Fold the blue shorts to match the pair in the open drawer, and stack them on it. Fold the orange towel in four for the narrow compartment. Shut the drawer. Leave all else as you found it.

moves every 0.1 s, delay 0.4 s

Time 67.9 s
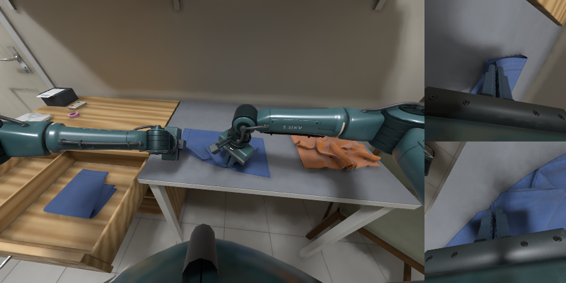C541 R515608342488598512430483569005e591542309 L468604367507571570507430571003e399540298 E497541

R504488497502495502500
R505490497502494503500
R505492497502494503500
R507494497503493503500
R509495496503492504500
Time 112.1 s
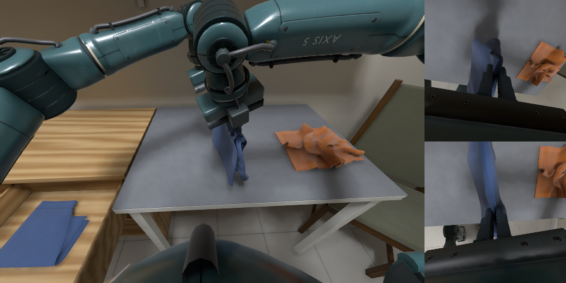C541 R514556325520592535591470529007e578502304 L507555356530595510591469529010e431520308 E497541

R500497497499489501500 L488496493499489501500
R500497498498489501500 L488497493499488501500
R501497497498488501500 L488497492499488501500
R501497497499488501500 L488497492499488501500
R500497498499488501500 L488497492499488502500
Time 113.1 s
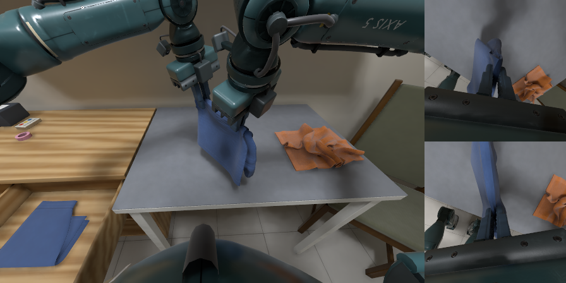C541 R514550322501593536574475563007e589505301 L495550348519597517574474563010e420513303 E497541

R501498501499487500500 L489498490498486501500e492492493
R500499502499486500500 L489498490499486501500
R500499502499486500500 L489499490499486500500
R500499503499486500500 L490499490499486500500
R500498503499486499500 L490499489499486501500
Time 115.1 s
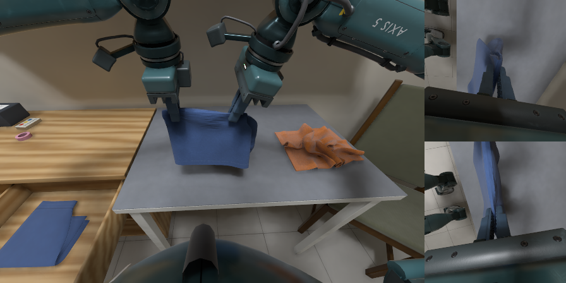C541 R511548327471594518495480598006e597518302 L479547328499598521495479598009e409503293 E497541

hold
L499500500
hold
B499500500
B494502500
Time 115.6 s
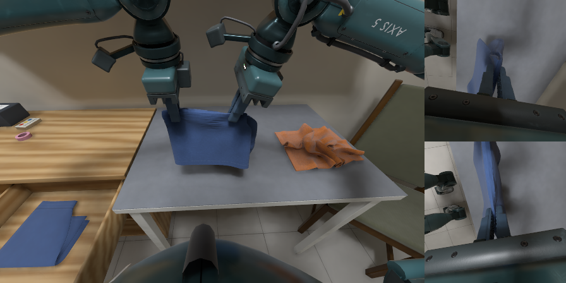C541 R511548327472594518495480598006e597517302 L479547328499598521495479598009e409503293 E497541

B485507500
R501499500 B474513500
B464518500
B456521500
B449524501
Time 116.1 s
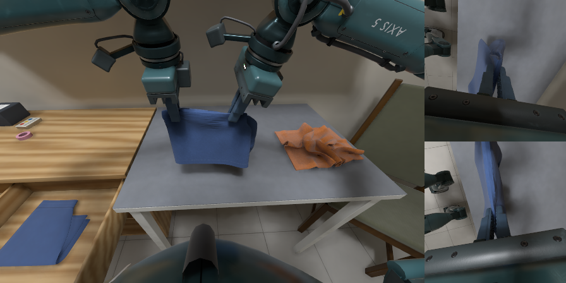C541 R511548327472594518495480598006e597517302 L479547328499598521495479598009e408503292 E497541

B444526501
B442528500
B442528500
B443528500
B447526500
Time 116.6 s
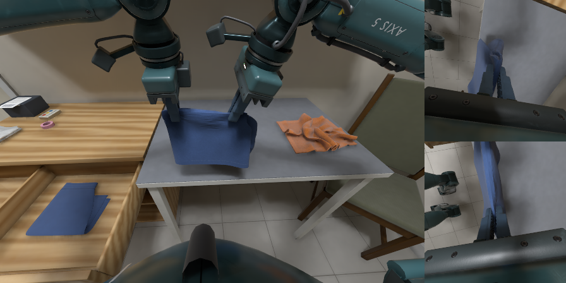C541 R511548327472594518495480598006e598517305 L479547328499598521495479598009e410503296 E497541

B452523500
B459519500
B467515500
B478511500
B488506500
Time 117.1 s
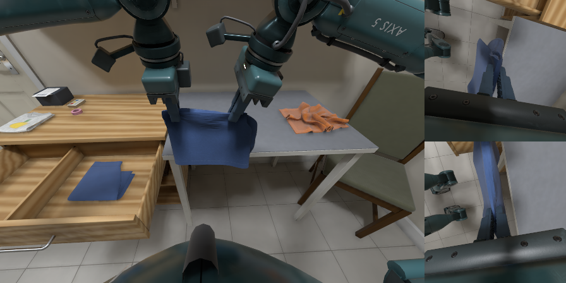C541 R511548327472594518495480598006e599517305 L479547328500598521495479598009e410503296 E497541

hold
B501502500
B501506500
R500500500500500499500 B500510500
R500500500 B499513500
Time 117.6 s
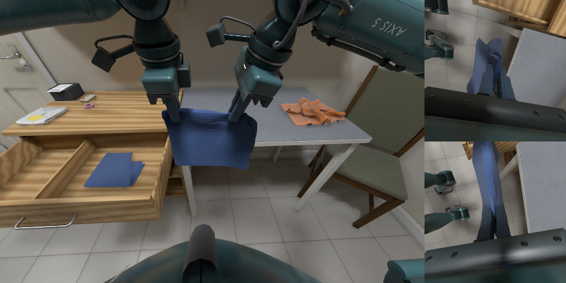C541 R511548327472594518495480598006e597517303 L479547328500598521495479598009e409503293 E497541

B499515500
B500518500
B500521500
B500523500
B500525500
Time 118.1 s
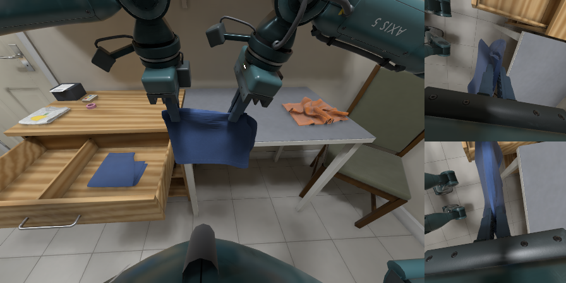C541 R511548327472594518494480598006e598517302 L479547328499598521495479598009e409503293 E497541

B500528500
B500530500
B500532500
B500534500
B500536499
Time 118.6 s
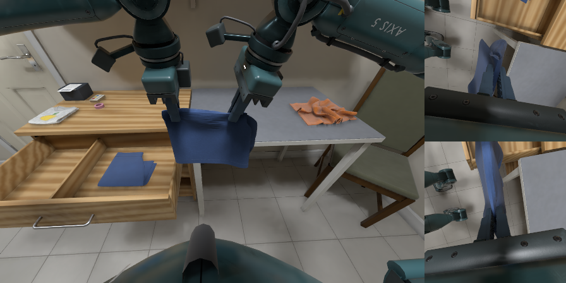C541 R511548327472594518495480598006e599517302 L479547328499598521495479598009e410503293 E497541

B500536499
B500537500
B500538500
B500539500
B500540500
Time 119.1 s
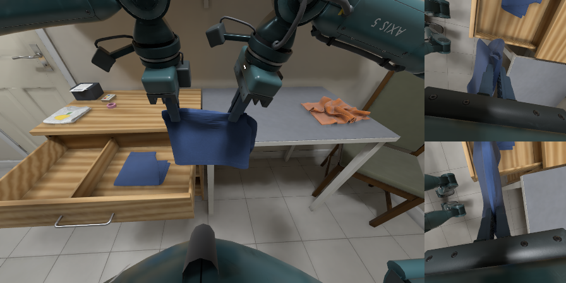C541 R511548327472594518494480598006e599517302 L479547328499598521494479598009e411503293 E497541

B500540500
B500539500
B500539500
B500538499
B500538499
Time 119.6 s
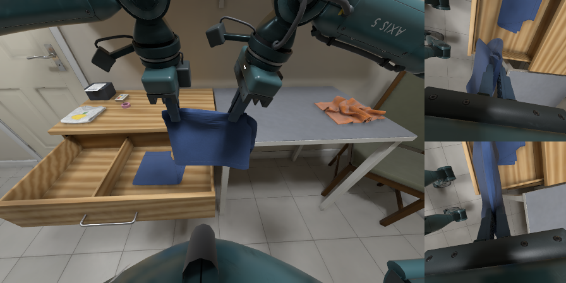C541 R511548327472594518494480598006e599517302 L479547328499598521495479598009e411503293 E497541

B500536500
B500535500
B500533500
B500531500
B500530500
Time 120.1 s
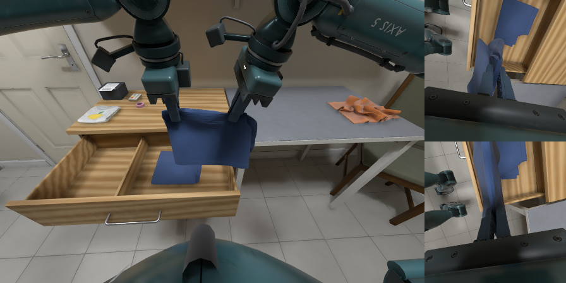C541 R511548327472594518494480598006e599517302 L479547328499598521494479598009e411503293 E497541

B500528500
B500525500
B500522500
B500520499
B500517499
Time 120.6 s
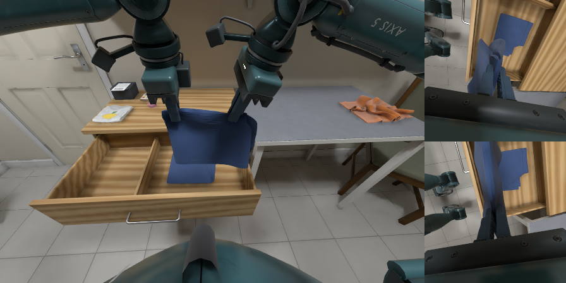C541 R511548327472594518494480598006e597517302 L479547328499598521495479598009e409503293 E497541

B500514500
B500511500
B500509500
B500506500
hold
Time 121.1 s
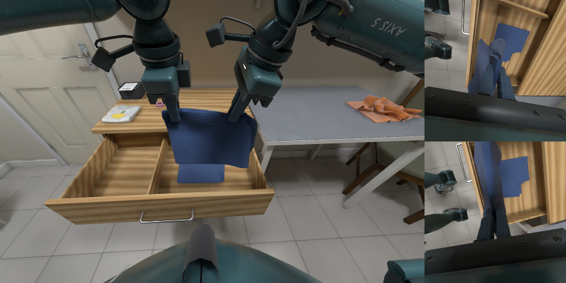C541 R511548327472594518494480598006e598517302 L479547328500598521494479598009e410503293 E497541

hold
hold
hold
hold
R500500502 L499500502
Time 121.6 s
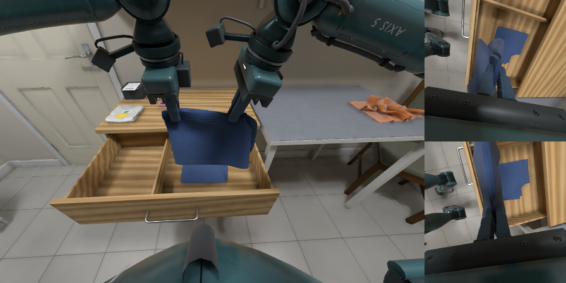C541 R511548327472594518494480598006e597517302 L479547328500598521494479598009e409503293 E497541

R500501505 L498501505
R499502511501501499500 L497503510500501501500
R498503516502501500500 L496504514501501501500
R498505519503501500500 L495505519503500500500
R497506522503500499500 L495505522504500500500
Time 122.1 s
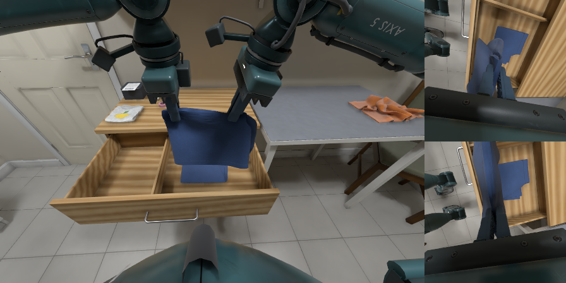C541 R511548327472594518494480598006e597517302 L479547329499598521494479598009e409503293 E497541

R496507525504500499500 L494507524504500501500
R496508527504500500500 L494509525503500501500
R497509527504501500500 L494510526504499500500e501505503
R496511526504501500500 L494511526504499500500
R496511525504500499500 L494511525504500501500
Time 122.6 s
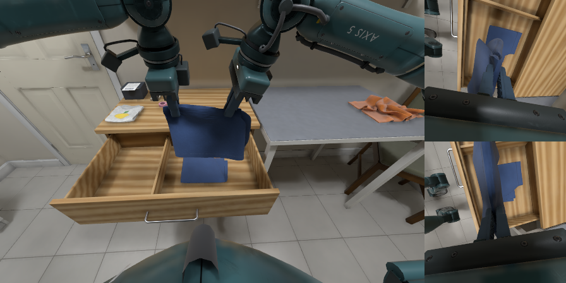C541 R509550336472593522494476597006e595519304 L477549338499597525495475597009e409505294 E497541

R497511525504500499500 L494512524504500501500
R497512525504500500500 L495512523504500500500
R497513524504501500500 L495513523504500500500
R498514523504501500500 L495514522504500501500
R498514522504500500500 L495514521504500501500
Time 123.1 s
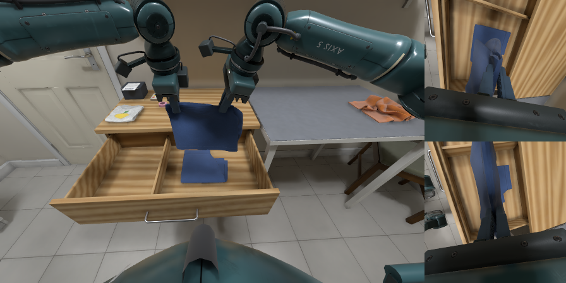C541 R506555350472592528494469595006e591522307 L474554351498595531495469595009e410509296 E497541

R499514521504500500500 L496514520504500500500
R499515520504501499500 L496516520504500500500e503506504
R498517520504501499500 L496517520504500501500
R499518520504501500500 L496518519503500501500
R499519520504501500500 L496520518503500501500
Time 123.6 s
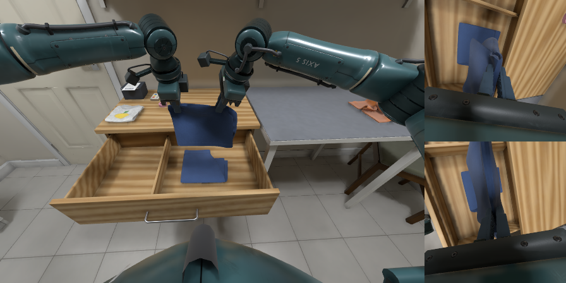C541 R504561360471590533494464593006e587526310 L472561362498593537494463593009e411513299 E497541

R499520519504500500500 L496521518504500501500
R499522518504500500500 L496522517504500500500
R499523518504501500500 L497523517504500500500
R500523518504501499500 L497523516503500501500
R500523516504501499500 L497524515503500501500
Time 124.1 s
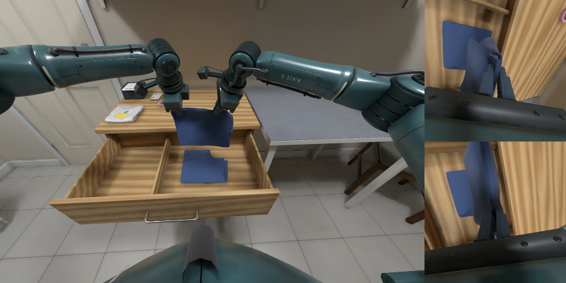C541 R503571372470587540495457590006e584531312 L471571373498590543495457590009e413518302 E497541

R500523515504501500500e495508502 L497523514503500500500
R500522513503501500500 L497522512503500500500
R501519511502500500500 L498519510503500501500
R501516509502500500500 L498516508e504506502
R501511507 L498512505501500500500
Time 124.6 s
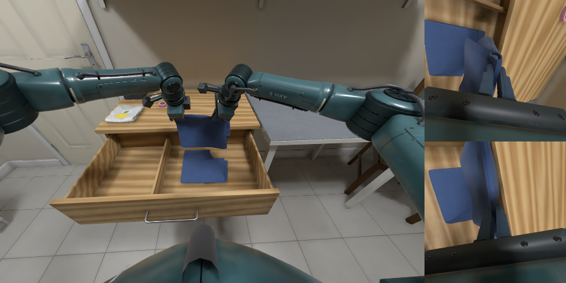C541 R501583380470584545495451587006e581537313 L470583381497587548495451587009e415525304 E497541

R502507504502501499500 L498508503501500500500
R502503502
hold
hold
R502501501
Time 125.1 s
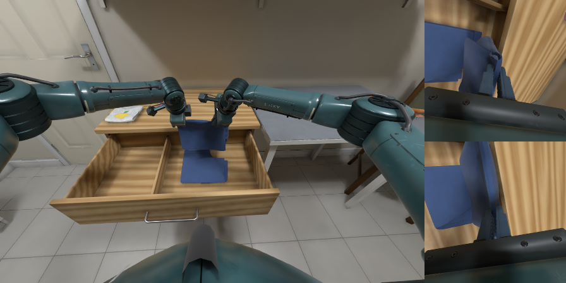C541 R501591384470582548495448585006e579541314 L469591386497586552495448585009e417530306 E497541

L499501501
hold
hold
hold
hold
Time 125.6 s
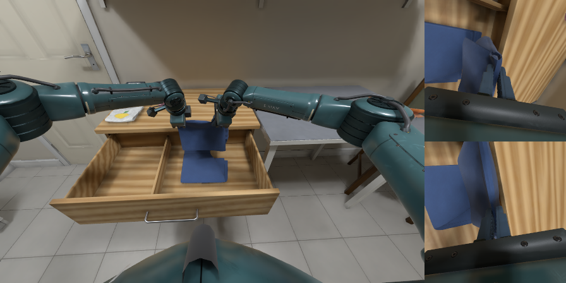C541 R501592385470582549495448585006e579542314 L469591386497585552495448585009e417530306 E497541

hold
hold
hold
hold
hold
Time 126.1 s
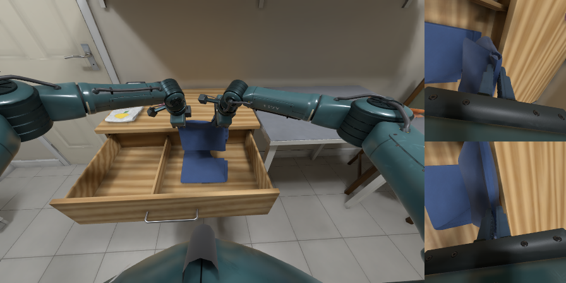C541 R501592385470582549495448585006e579542314 L469591386497585552495448585009e417531306 E497541

hold
hold
hold
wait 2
R502502502 L499502501
R502504503 L499504502501500501500
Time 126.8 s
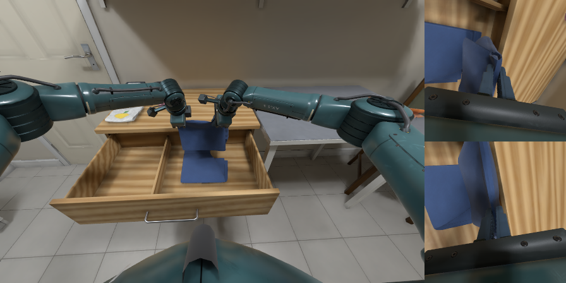C541 R501592385470582549495448585006e579542314 L469591386497585552495448585009e417531306 E497541

R502508505 L499508503
R502511506502501500500 L498512504501500500500
R501514506 L498515505502500500500
R501516506502500500500 L498516505
R502518505502500499500 L499518504502500501500
R502518504502501499500 L499519503
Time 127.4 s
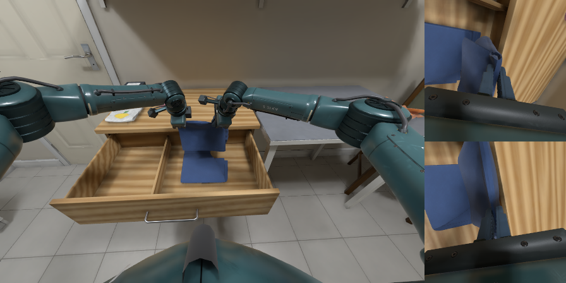C541 R501594386470582549495448585006e578543314 L469593387497585553495447585009e418531306 E497541

R502518503502501500500 L499519502501500500500
R502518502 L499518501501500500500
R502518500502501499500 L499518498502500500500e501506501
R502518497 L499518496
R502517494 L499517493
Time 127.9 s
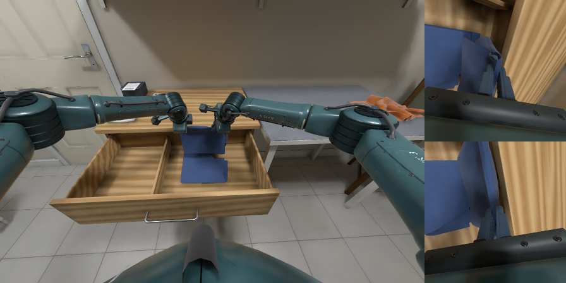C541 R501602388470580551495445583006e577547314 L469601389497583555495445583009e419537307 E497541

R503516492501500500500 L500517490501500501500
R503517489 L500517487
R503516487501501500500 L500517486
R502516487 L499516486
R502515488 L499515486
